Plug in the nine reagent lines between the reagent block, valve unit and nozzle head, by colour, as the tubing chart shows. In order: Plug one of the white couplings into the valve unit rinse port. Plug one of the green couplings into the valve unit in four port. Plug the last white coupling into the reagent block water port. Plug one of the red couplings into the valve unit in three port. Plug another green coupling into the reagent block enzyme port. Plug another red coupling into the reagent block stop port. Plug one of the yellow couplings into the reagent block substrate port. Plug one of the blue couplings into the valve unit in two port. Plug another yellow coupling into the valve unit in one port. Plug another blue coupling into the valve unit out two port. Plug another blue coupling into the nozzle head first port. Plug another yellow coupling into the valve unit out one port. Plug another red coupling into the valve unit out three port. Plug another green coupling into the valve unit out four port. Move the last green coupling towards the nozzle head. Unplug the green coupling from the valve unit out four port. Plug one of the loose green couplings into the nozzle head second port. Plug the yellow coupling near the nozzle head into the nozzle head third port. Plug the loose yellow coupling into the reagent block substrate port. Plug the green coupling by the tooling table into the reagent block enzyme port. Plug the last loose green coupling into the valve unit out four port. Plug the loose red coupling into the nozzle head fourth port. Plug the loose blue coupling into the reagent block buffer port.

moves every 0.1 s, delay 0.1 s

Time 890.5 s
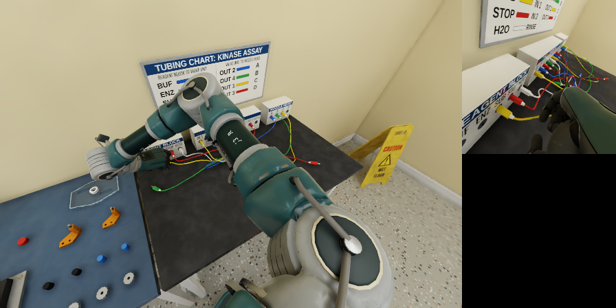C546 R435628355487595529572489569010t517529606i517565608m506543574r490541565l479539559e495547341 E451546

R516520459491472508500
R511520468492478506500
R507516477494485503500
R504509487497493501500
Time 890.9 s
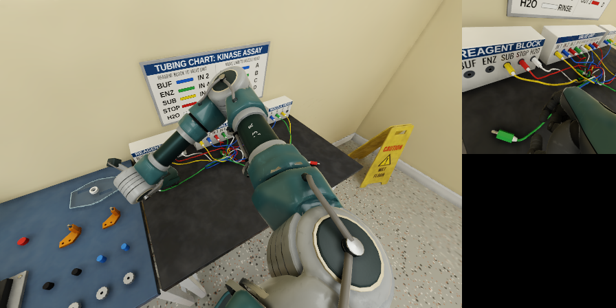C546 R439636339470595510543504590010t517529606i517565608m506543574r490540566l479539559e505549345 E451546

R502504495
hold
R500499499500500500500
hold
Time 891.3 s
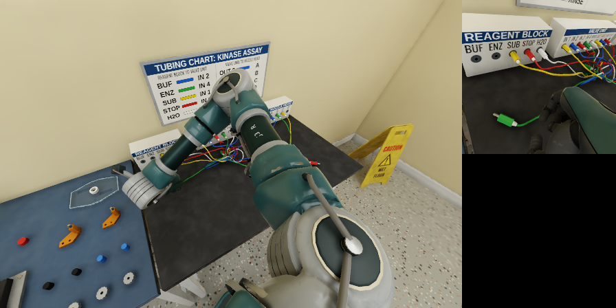C546 R440638337469595507539506592010t517529606i517565608m506543574r490540566l479539559e506550345 E451546

hold
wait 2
R499499499
hold
hold
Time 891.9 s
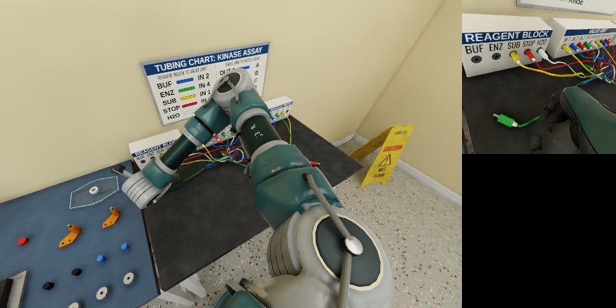C546 R440637337469595507539506592010t517529606i517565608m506543574r490540566l479539559e506550345 E451546

hold
R492504503
R482509508
R475513511500499500500
R474515511
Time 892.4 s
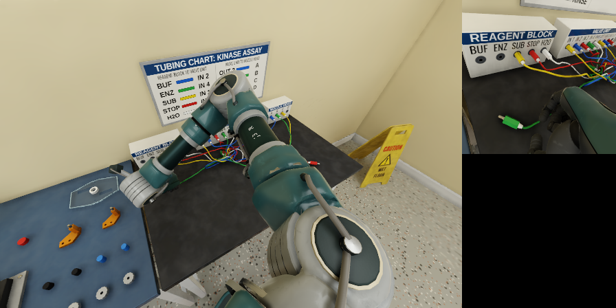C546 R435640340469595507539506592010t517529606i517565608m506543574r490540566l479539559e501552344 E451546

R484517507
R494517502
R500514499e495508498
R501510499e497503499
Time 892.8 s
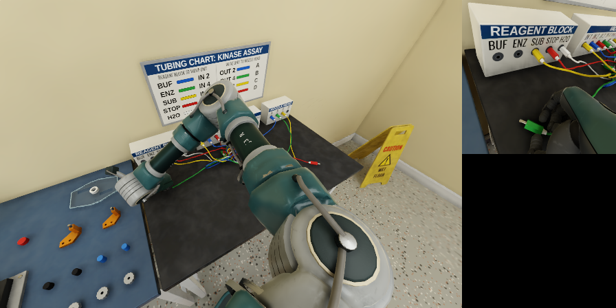C546 R429648343469595506539506592010t517529606i517565608m506543574r490540566l479539559e497557342 E451546

R500505499
R500502498
hold
hold
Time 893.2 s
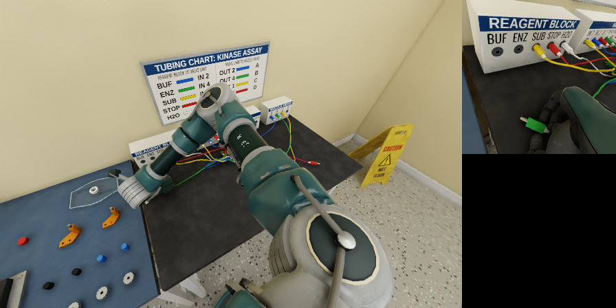C546 R429649343469595507539506592009t517529606i518564607m506543574r490540566l479539559e496557342 E451546

Rt500505500i500496501
R500502498
hold
R500502497i500496501
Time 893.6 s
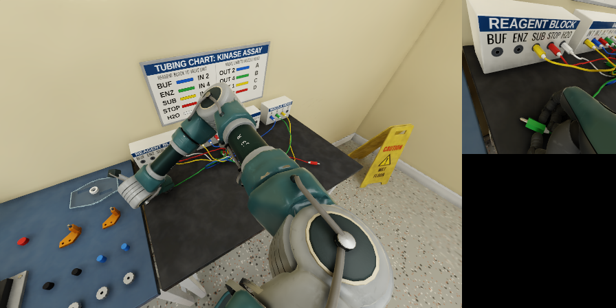C546 R429649343469595507539506592004t517533606i518561607m506543574r490540566l479539559e496557342 E451546

Rt500497500i500501501
Rt501505497i501494498m500500499r500500499l500501499
Rt502514492i503488493m500500497r500500497l501500498
Rt503520489i504482490l501501497
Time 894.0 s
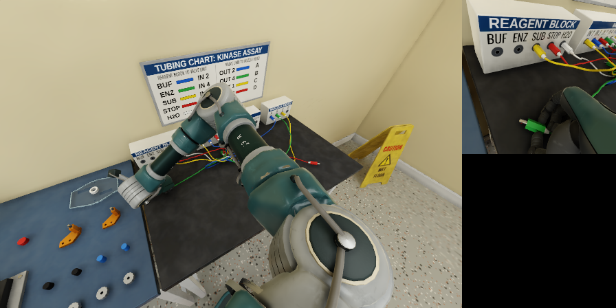C546 R429649343469595507539506592002t518534605i519559606m506543573r490540565l478539559e496557342 E451546

Rm500500497r500500497
Ri502483490m500500497r500500497l501500498
Rt502518490m500500497l500500498
Rm500500497r500500497l500500498
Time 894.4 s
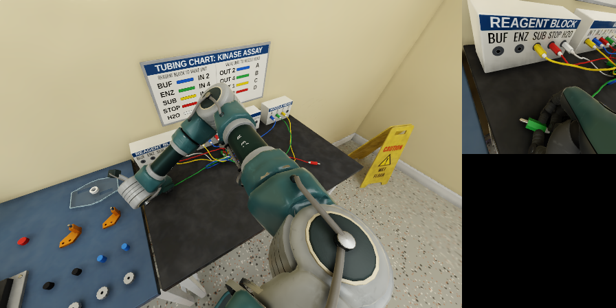C546 R429649343469595507539506592000t518536605i519557606m506543569r490540561l479539556e496557342 E451546

Rm500500497l500500498
Rt503518489m500500497r500501497l500501498
hold
Rm500501498r500501498l500501498
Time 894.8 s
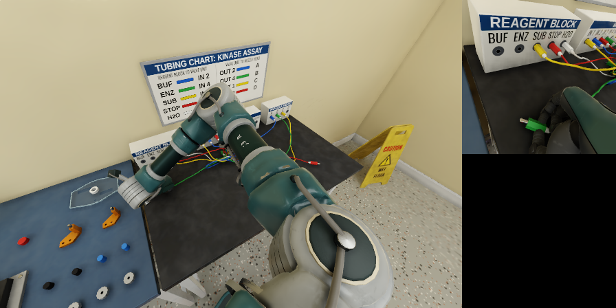C546 R429649343469595507539506592000t517536605i519558606m506543565r490541558l478540553e496557342 E451546

hold
hold
R501495498m500501499r500501499l500501499
R502489498
R503484499500496501500t502516490i503484491m500501499r500501499
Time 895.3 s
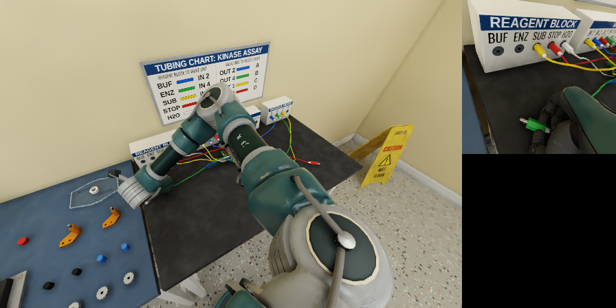C546 R429648343469595507539506592000t517536605i519558606m506545563r490542557l478541551e497555342 E451546

R505484499500491500500t502512494i502488494m500500498r499501499
R506489497500485500500t501507496i501492496m500500498l500501499
R507496495500481500500i501492496m500500499r500501499
R506499495500480500500
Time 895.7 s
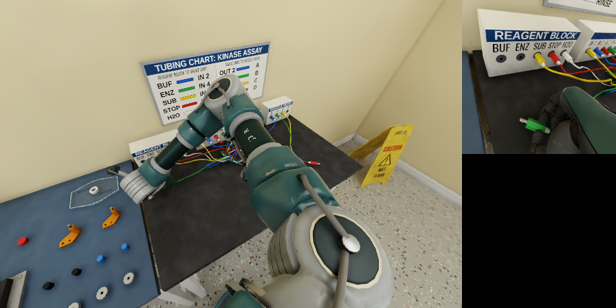C546 R431643342468595501523506597001t517535606i519558607m506545561r490543556l478542550e504551345 E451546

R505498494500480500500m500500501l501499501e528504507
R505498495500480500500e528505506
R506499495500480500500e529506505
R506499494500479501500e531508504
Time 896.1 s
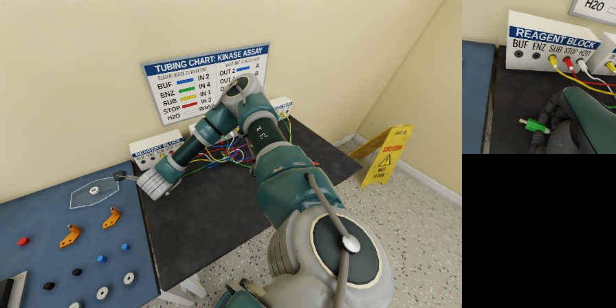C546 R433643340470595492494507600001t517535605i519558606m506545562r490543555l478542551e515553347 E451546

R506499494500479501500e529504503
R506498495500480500500e527505502
R505498495500481500500e526506501
R505499496500482501500e523506500
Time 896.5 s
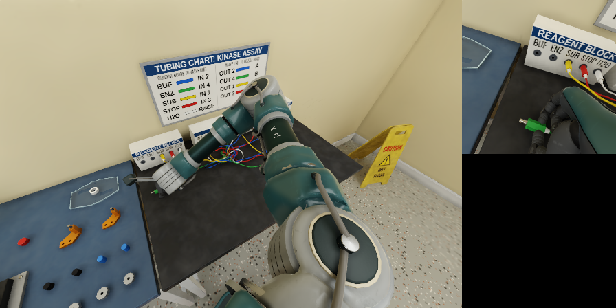C546 R436643338474595483464507593001t517535605i519558606m506545562r490543555l478542551e526556348 E451546

R504499496500485501500
R502498497500492500500
R500499498500497500500
hold
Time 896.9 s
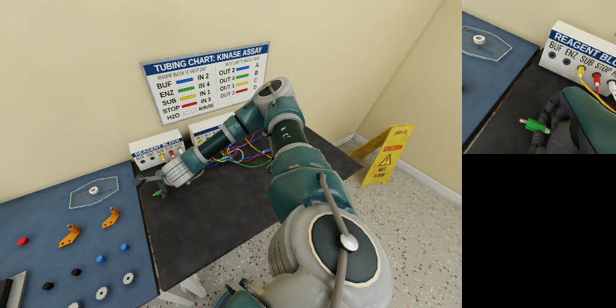C546 R437642337477595479448506585001t517535605i519558606m506545562r490543555l478542551e530555348 E451546

hold
hold
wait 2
R501500498
hold
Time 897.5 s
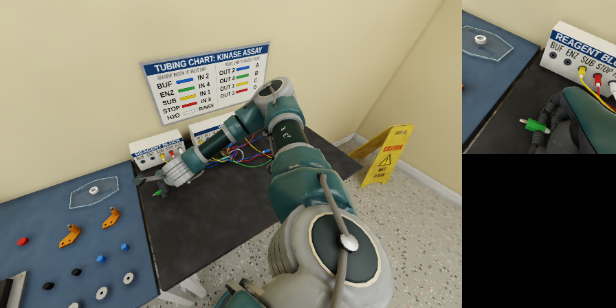C546 R437643337476595478448507585001t517535605i519558606m506545562r490543555l478542551e531555348 E451546

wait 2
R499499498
R497499497
R496500496
R496500495
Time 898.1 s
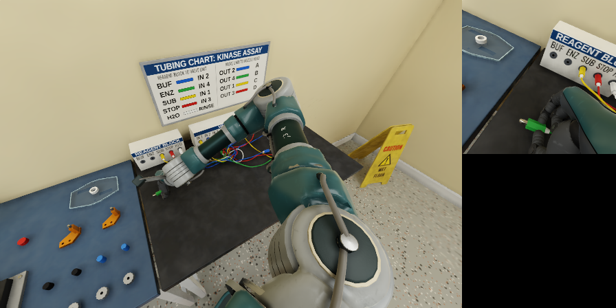C546 R437643336476595478448507585001t517535605i519558606m506545562r490543555l478542551e530555348 E451546

R495499494
R495499494
R496499495e499506499
R496499496e500506500
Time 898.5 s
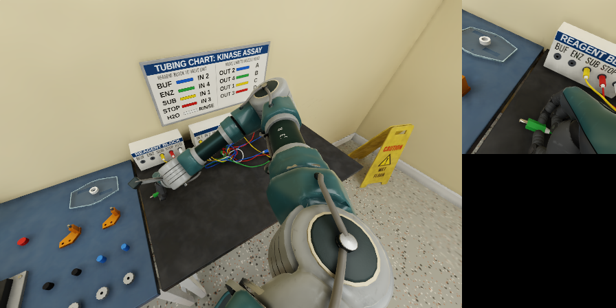C546 R435643335476595478448507585001t517535605i519558606m506545562r490543555l478542551e528557348 E451546

R496500496
R495500495
R496500495
R496499495
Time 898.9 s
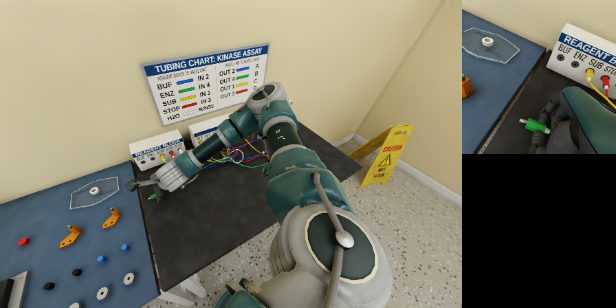C546 R433643333476595478448507585001t517535605i519558606m506545562r490543555l478542551e526558348 E451546

R496499495
R496499495
R496499495
R495499495
